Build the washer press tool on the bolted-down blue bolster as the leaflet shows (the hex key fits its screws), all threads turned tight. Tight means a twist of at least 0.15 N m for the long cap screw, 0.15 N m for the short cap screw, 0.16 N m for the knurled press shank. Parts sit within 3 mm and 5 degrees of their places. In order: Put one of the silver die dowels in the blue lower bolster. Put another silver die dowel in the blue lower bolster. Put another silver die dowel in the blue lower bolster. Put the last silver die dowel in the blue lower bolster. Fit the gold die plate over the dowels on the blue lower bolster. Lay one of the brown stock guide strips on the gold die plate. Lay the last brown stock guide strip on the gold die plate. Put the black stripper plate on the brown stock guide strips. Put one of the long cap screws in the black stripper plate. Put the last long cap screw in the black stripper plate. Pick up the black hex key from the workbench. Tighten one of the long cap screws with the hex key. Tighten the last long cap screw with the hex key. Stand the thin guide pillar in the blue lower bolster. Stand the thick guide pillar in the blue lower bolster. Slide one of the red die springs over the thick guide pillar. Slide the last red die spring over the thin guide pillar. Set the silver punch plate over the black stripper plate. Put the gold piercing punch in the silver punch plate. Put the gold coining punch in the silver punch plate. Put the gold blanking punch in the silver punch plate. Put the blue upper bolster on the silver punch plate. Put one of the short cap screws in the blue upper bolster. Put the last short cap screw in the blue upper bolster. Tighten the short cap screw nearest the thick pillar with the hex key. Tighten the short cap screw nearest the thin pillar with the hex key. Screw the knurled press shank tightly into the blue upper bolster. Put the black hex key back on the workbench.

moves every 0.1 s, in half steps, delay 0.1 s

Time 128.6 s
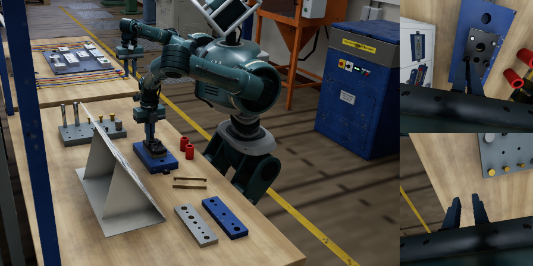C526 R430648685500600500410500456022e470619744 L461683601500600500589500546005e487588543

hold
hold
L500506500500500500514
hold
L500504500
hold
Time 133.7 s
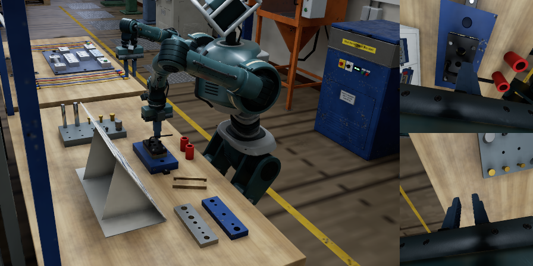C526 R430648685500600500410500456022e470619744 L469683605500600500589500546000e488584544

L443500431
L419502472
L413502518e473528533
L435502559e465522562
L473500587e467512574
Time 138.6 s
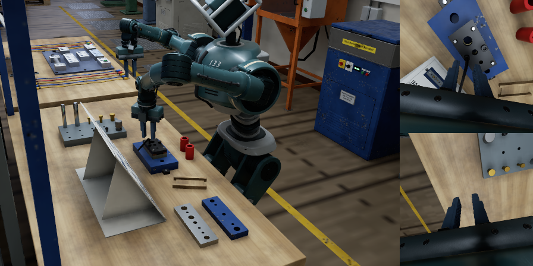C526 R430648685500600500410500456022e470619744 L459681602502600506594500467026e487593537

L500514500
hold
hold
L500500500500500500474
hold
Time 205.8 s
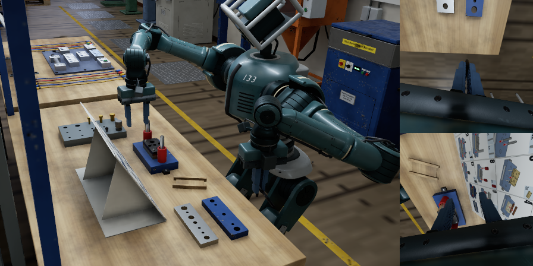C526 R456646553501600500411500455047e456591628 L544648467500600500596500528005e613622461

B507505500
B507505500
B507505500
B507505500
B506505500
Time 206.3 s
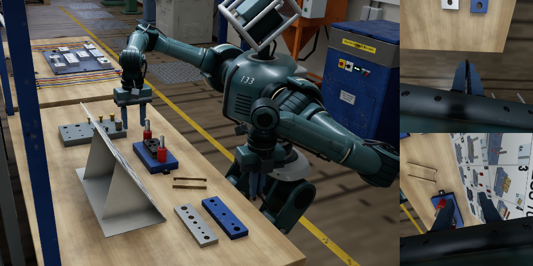C526 R454646549501600500411500455047e454591624 L541648463500600500596500528005e611622457

B505504500
B504503500
B503502500
B503502500
hold
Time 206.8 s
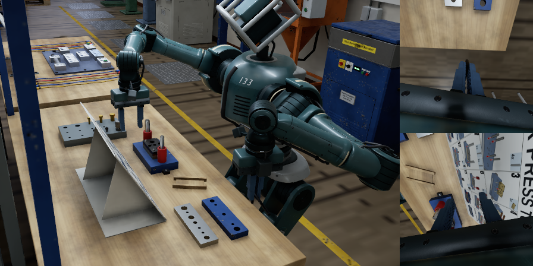C526 R453646546501600500411500455047e453591622 L540648460500600500596500528005e610622455

B501501500
hold
hold
hold
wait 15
R514512488500500500533
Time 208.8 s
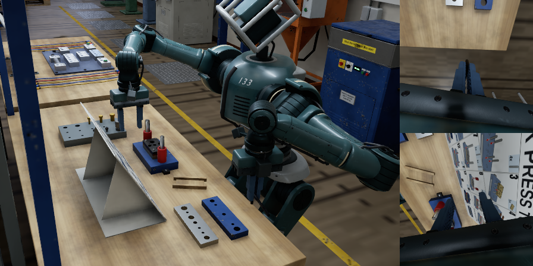C526 R453646546501600500411500455047e453591621 L540648460500600500596500528005e610622455

R530526476
R552544459
R564556448
R575566437
R577568436
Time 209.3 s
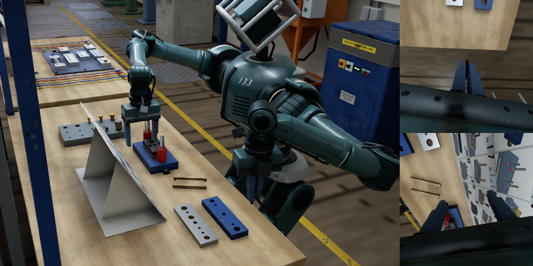C526 R466658535501600500411501455080e454595609 L540648460500600500596500528005e610621455

R580570434500500502500
R579568436
R579568436
R580568434
R580570434e548536416
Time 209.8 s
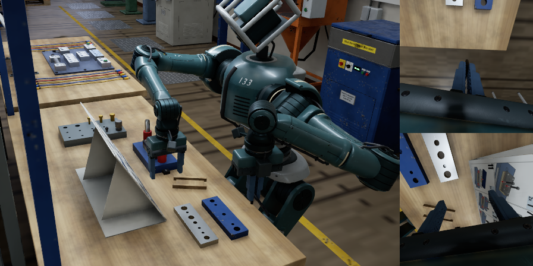C526 R488676518500600500411500455080e461604586 L540648460500600500596500528005e610621455

R579570436
R575568439
R566564446
R543556463
R521544483
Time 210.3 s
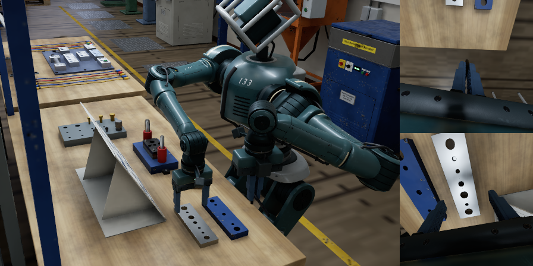C526 R506693503500600501411500455080e475615568 L540648459500600500596500528005e610622455

R505526495
hold
hold
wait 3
R500498500
hold
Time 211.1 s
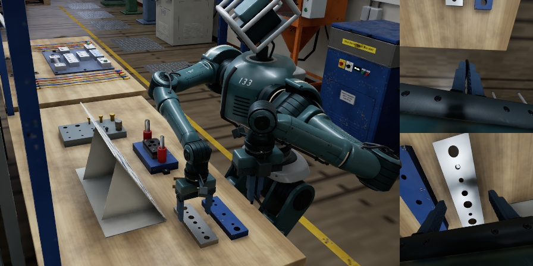C526 R506696503500600500411500455080e476617568 L540648460500600500596500528005e610622455

hold
hold
R504520499
R506538497e509530493
R506546497500498502500e509544495
R502540498e506542497
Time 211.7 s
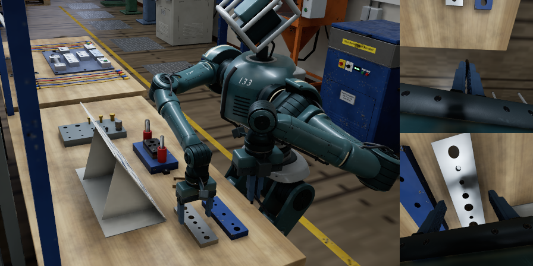C526 R507701502500600500411500455080e477622567 L540648460500600500596500528005e610621455

R500524500500500500500e502524500
R500508500
hold
R500500500500500500460
R500500500500500500460
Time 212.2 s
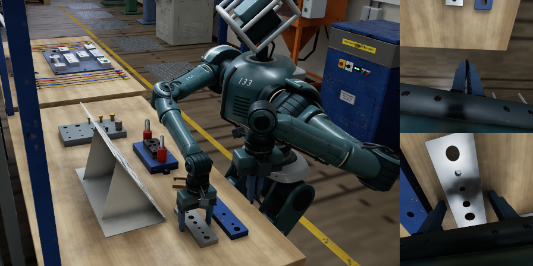C526 R507706502500600500411500454080e478625567 L540648460500600500596500528005e610622455

R500500500500500500460
R500500500500500500460
R500500500500500500460
R502500500500500500490
R502500500500500500490
R500500500500500500490
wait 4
R499482504
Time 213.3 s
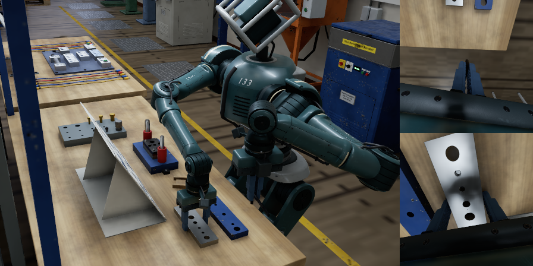C526 R507706502500600500411500454058e478625567 L540648460500600500596500528005e610622455

R494464511
R478450531
R460440557
R447446580
R444452585
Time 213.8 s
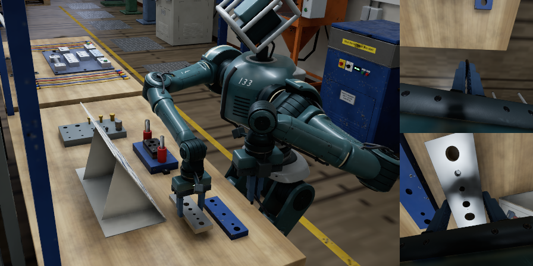C526 R500696513500600500411500454058e467617577 L540648459500600500596500528005e610622455

R442458589
R442456589
R441458591
R444458589
R442458589e468468605
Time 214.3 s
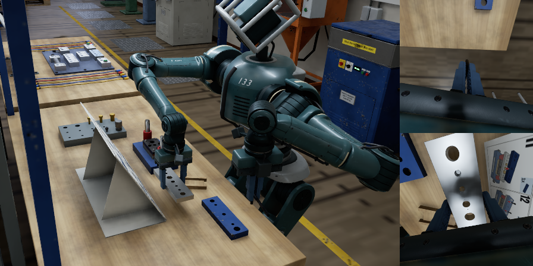C526 R485687537500600500411500454058e453608601 L540648459500600500596500528005e610622455

R442456589e478468604
R442456589500502500500e485468609
R444458589e493474612
R442458589e501480613
R441458591500500500500e509486614
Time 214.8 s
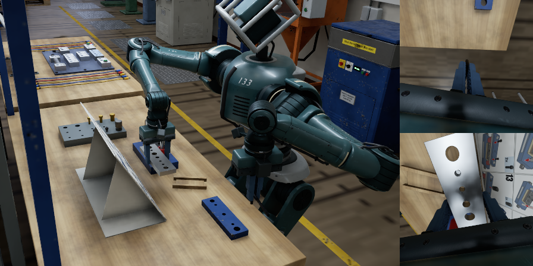C526 R470678560500600500411500455058e449602630 L540648459500600500596500528005e610622455

R444456589e518488609
R444456589e526488606
R444458589500500500500e532494603
R442458587e536500594
R446464584e537504582
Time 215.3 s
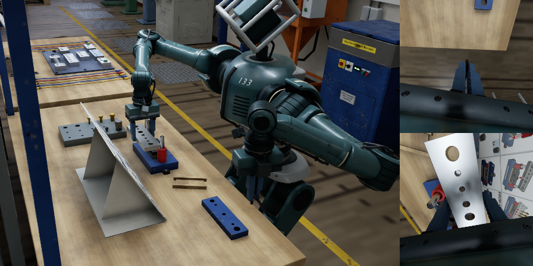C526 R455669583501600499411500454058e456601658 L540648460500600500596500528005e610621455

R452472574500502500500e535508569
R467490552e524510546
R480506528500500500500e511508520
R493508509e503504504
hold
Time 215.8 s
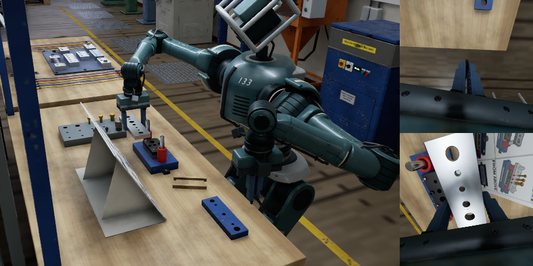C526 R447669595501600500411501455058e461604669 L540648460500600500596500528005e610622455

hold
hold
hold
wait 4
R523492509
R546492520
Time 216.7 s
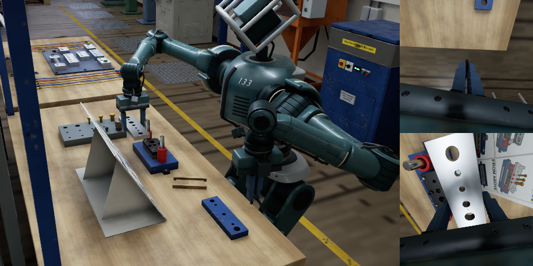C526 R447669595501600500411500455058e462604670 L540648460500600500596500528005e610622455

R564492531
R570492534
R564492531502500500500
R549494523
R529500512e510500513
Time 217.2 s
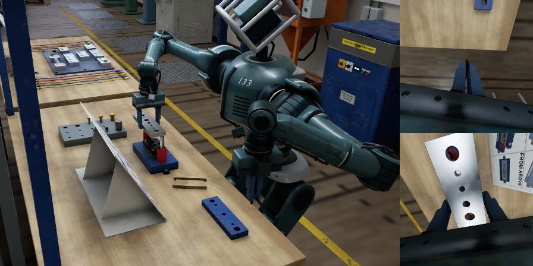C526 R463669603500600500411500455058e468607678 L540648460500600500596500528005e610622455

R512508504e502500500
R502510500e499498496
R500508500
R500500500
R500496500
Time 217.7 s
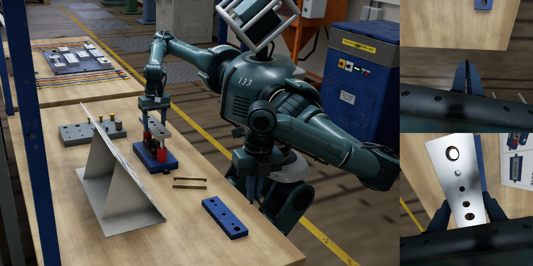C526 R465673604501600500411501455058e468607679 L540648460500600500596500528005e610622455

hold
hold
R502508498
R502522498
R502532500
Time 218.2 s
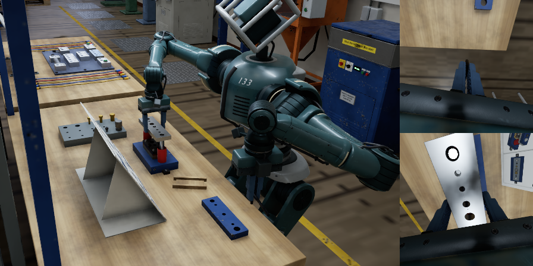C526 R465676604500600500411501455058e468608678 L540648460500600500596500528005e610622455

R500530500
R500526500
R500520498
R502508498
hold
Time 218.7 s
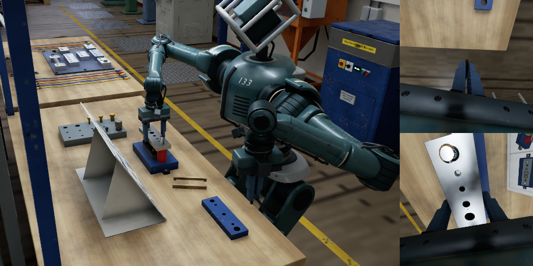C526 R465684604500600500411500455058e467611677 L540648460500600500596500528005e610622455

R502496500
hold
R502504500500500500513
hold
hold
hold
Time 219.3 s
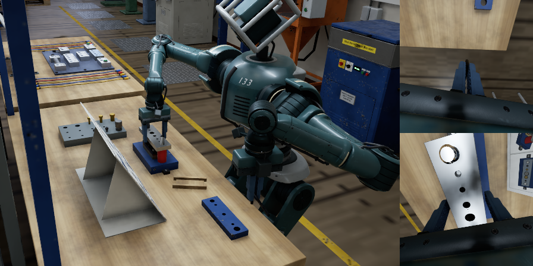C526 R465684604500600500411500455071e467611677 L540648460500600500596500528005e610622455

R500496500
R500478500
R498456502500500500463
R486434512
R468422526
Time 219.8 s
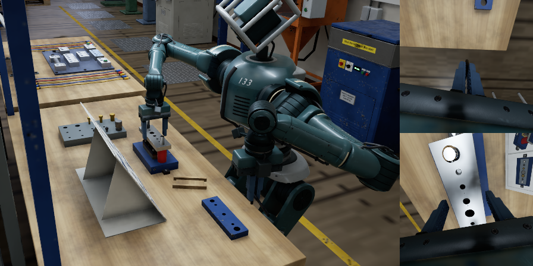C526 R465678604500600500411500455061e469609679 L540648460500600500596500528005e610622455

R439434548
R414456569500502498500
R402482580
R398498583
R396510583e518508515
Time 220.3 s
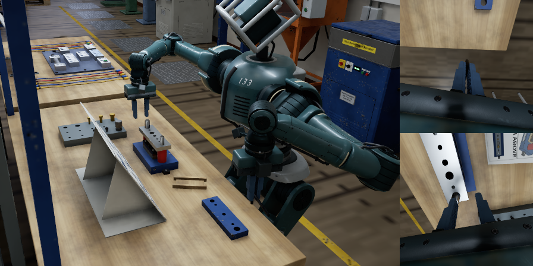C526 R445666620501600500410501456034e478612688 L540648460500600500596500528005e610622455

R394516585e507500505
R396518583
R396518583500502502500
R394520583
R394520583
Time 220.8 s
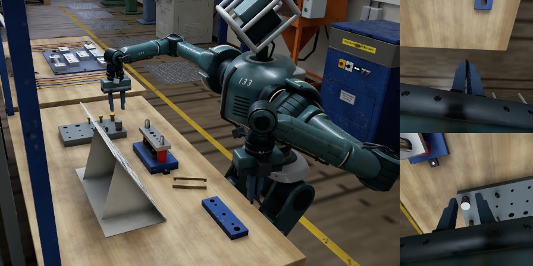C526 R418669642501600499410500456034e477612687 L540648460500600500596500528005e610622455

R396520583
R396524581
R403536574e444498440
R415548563502502502500e441508431
R444552543
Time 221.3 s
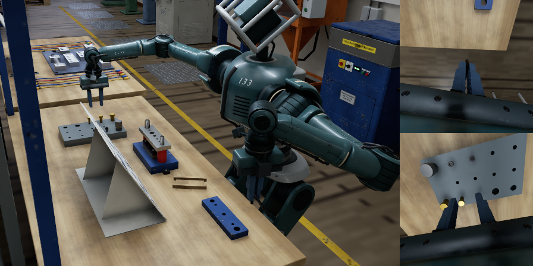C526 R392676662501600499410500457034e464612674 L540648460500600500596500528005e610622455

R471552522
R489534509
hold
hold
hold
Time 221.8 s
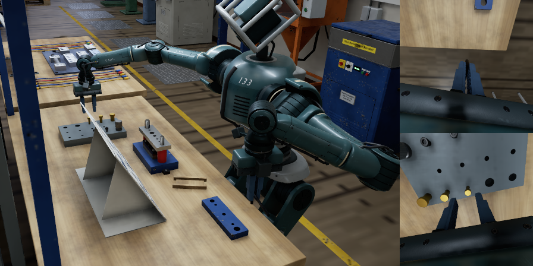C526 R387685666500600500410500457034e461615669 L540648460500600500596500528005e610621455

hold
hold
R500502500
R498502502
hold
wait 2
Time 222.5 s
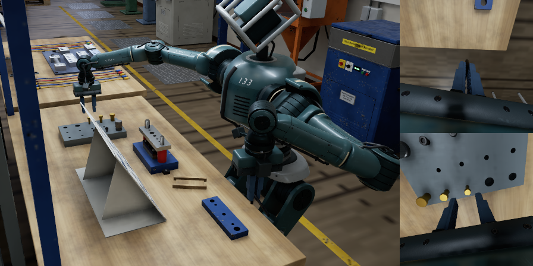C526 R386685667500600500410500457034e460615669 L540648460500600500596500528005e610621455

R499514494500498500500
R497530490
R497536492
R499532496
R500518500
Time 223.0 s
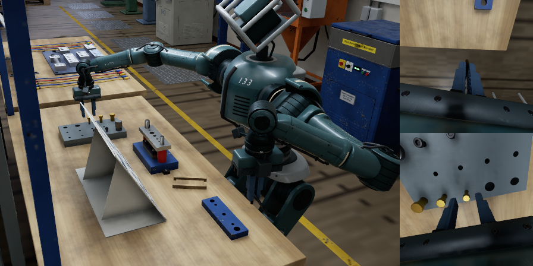C526 R386691665500600500410500456034e459618667 L540648460500600500596500528005e610621455

hold
hold
R500500500500500500466
hold
hold
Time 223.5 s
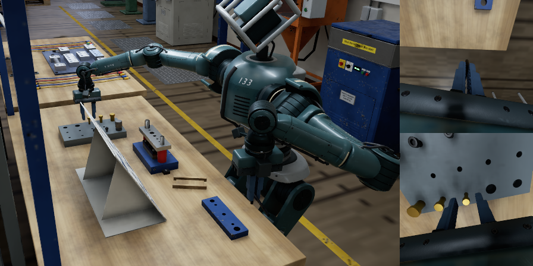C526 R386692665500600500410500456026e459618667 L540648460500600500596500528005e610621455

hold
hold
hold
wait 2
R500480500
R502458498
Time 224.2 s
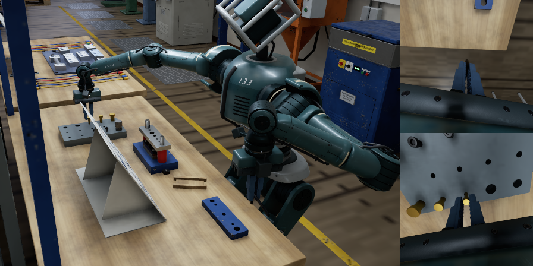C526 R386692665500600500410500456013e459618667 L540648460500600500596500528005e610621455

R511438491
R525430481
R550434460
R572446443
R588460429500498498500
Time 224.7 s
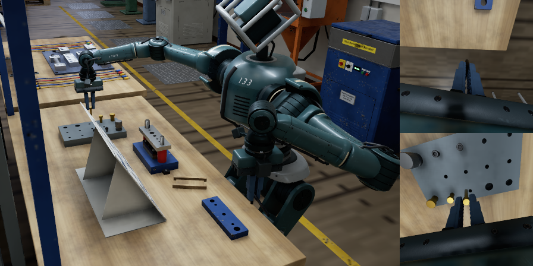C526 R393676659499600500410500456013e468611679 L540648460500600500596500528005e610621455

R593470424
R598476420
R598478420
R598478420e522496517
R598478420
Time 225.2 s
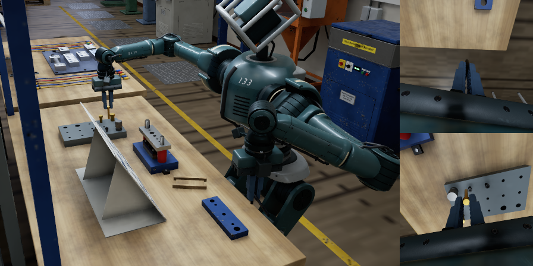C526 R418668639499600500410500456013e477611687 L540648460500600500596500528005e610621455

R598476418
R598478420500498498500
R596478420
R596476420
R598478418e470468468
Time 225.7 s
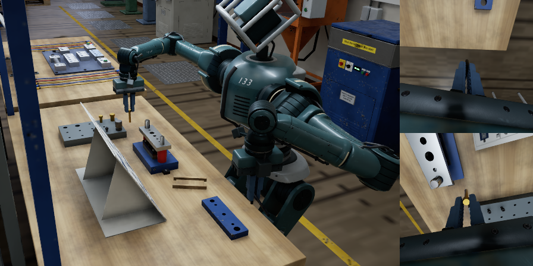C526 R444662618500600500411500455013e475609685 L540648460500600500596500528005e610621455

R598484420
R591498425
R580514432
R553530455
R525538477
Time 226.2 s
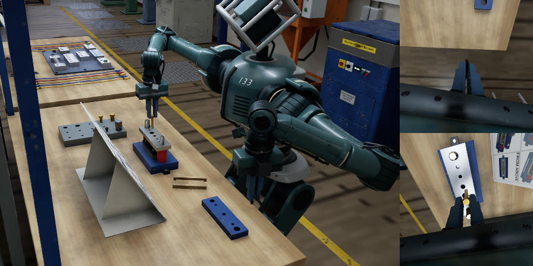C526 R467661599500600500411500455013e466602674 L540648460500600500596500528005e610621455

R509530491
hold
hold
hold
R498506500500500502500
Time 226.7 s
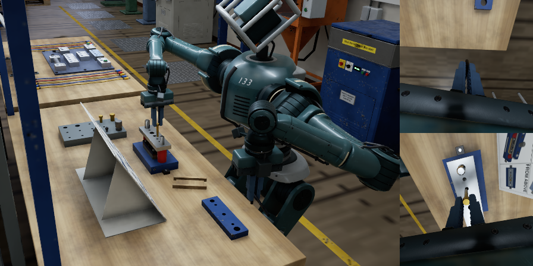C526 R469666598501600500411501455013e464603673 L540648460500600500596500528005e610621455

R498512500498500502500
R498518500
R500520500e500500500
R500514500
hold
